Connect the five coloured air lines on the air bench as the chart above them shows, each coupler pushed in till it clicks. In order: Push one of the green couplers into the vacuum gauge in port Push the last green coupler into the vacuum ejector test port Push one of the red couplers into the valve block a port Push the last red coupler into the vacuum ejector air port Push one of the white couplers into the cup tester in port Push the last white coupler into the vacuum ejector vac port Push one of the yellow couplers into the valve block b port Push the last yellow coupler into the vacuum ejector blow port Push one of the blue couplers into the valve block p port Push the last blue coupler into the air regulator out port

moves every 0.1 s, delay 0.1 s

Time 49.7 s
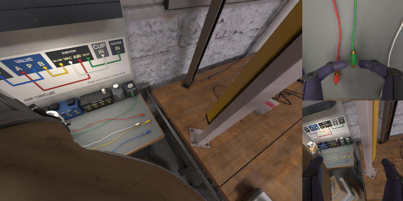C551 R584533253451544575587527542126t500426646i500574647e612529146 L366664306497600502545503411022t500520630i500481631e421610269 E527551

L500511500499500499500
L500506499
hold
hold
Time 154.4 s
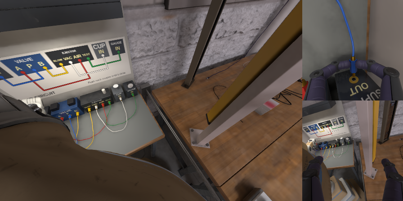C551 R584533253451544575587527542126t500426646i500574647e613529146 L328660316466592482418461458007t500513630i500489631e395595279 E527551

L496498507
L496499508
L496499510
L495498511
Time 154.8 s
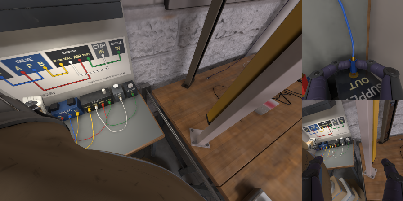C551 R584533253451544575587527542126t500426646i500574647e612529146 L326661320466592482418461458007t500513630i500489631e394592283 E527551

L494498512
hold
hold
L499498503
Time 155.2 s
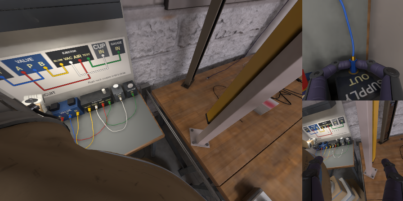C551 R584534253451543575587527542126t500426646i500574647e612529147 L325661322466592481418461458007t500513630i500489631e392589288 E527551

L501498499
L501498498
hold
hold
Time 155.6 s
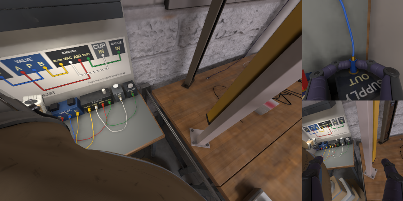C551 R584533253451544575587526542126t500426646i500574647e613529146 L326661321466592482418461458007t500513630i500489631e393591285 E527551

hold
L502498498
hold
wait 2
L501498498t500486490i500520486
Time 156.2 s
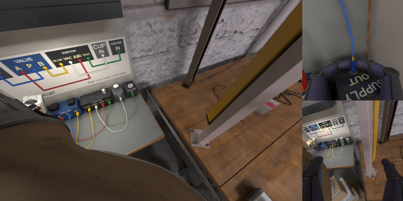C551 R584533253451544575587527542126t500426646i500574647e613529146 L326661321465592482418461458007t500513631i500489631e393591284 E527551

L500498499t500495497i500508496
Lt500501500i500499500
L501497499t500503500i500497500
L503490500t500505500i500495500
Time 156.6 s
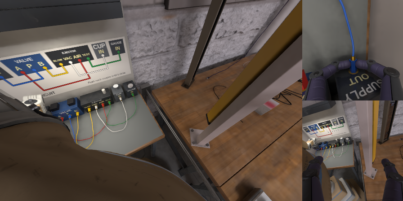C551 R584533253451544575587527542126t500426646i500574647e612529146 L325660321466592482418461458009t500514631i500488631e393591285 E527551

L507481500t500505500
L510472498t500501500i500497500
L511470496
L508479496i500499499
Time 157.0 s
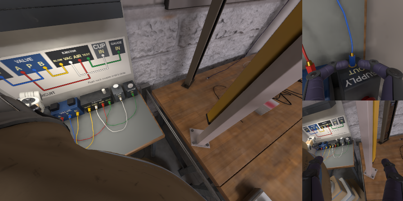C551 R584533253451544575587527542126t500426646i500574647e613529146 L328652321465592483418461458017t500518631i500484631e394593282 E527551

hold
L500498499
hold
hold
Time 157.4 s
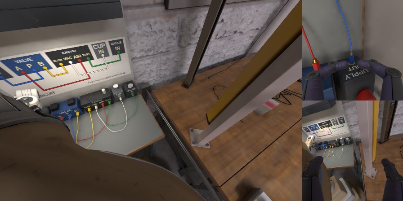C551 R584533253451544575587527542126t500426646i500574647e613529146 L330649320465592482418461458017t500517631i500484630e395594280 E527551

hold
L511492490504500501500t500511500i500488500
L522485479509501502500t500518504i500476511
L533481472512502503500t500525513i500471515
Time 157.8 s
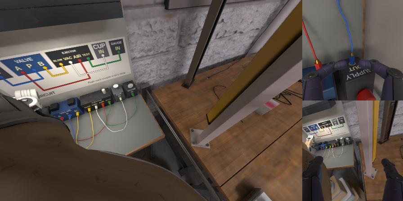C551 R584533253451544575587526542126t500426646i500574647e613529146 L332647318465592486418462457028t500523631i500478631e396596277 E527551

L540480469514502504500t500533514i500465513
L545481471514502504500t500537510i500464506e556525464
L546483473513503504500t500527504e561520472
L544485477513503503500t500516500i500486500e564514483
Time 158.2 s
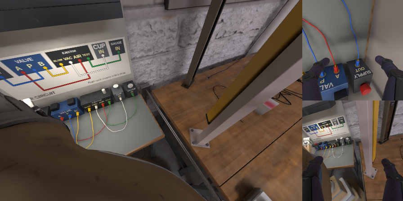C551 R584534253451544575587527542126t500426646i500574647e612529147 L349639307459591506418466453114t500565647i500434647e416608262 E527551

L539487480511502503500e563508494
L530490485508502503500t500502499i500499500e553503501
L522493488506501502500
L511496493
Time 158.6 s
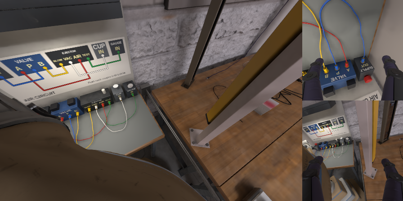C551 R584534253451544575587527542126t500426646i500574647e612529146 L363634300455587521418470451126t500574646i500426647e441612259 E527551

hold
hold
hold
hold
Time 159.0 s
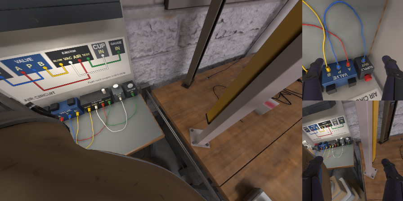C551 R584534253451544575587527542126t500426646i500574647e612529146 L365634299455587522418470450126t500574646i500426647e447612260 E527551

L500499500
hold
hold
hold
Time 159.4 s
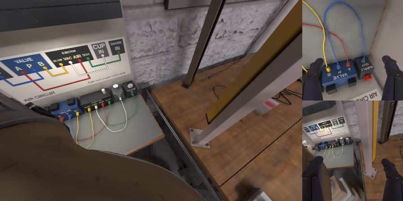C551 R584534253451544575587527542126t500426646i500574647e612529146 L366633299455587522418470450126t500574646i500426647e446612260 E527551

hold
hold
hold
hold
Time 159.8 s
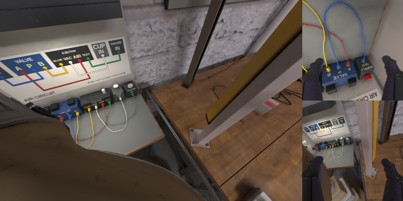C551 R584534253451544575587527542126t500426646i500574647e612529146 L366634299455587522418470450126t500574646i500426647e446612260 E527551

hold
hold
hold
hold
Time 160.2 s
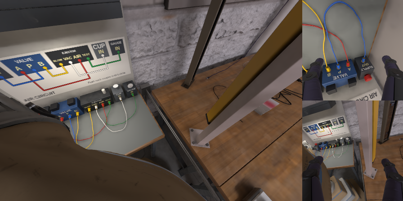C551 R584534253451544575587527542126t500426646i500574647e612529146 L366634299455587522418470450126t500574646i500426647e446612260 E527551

done
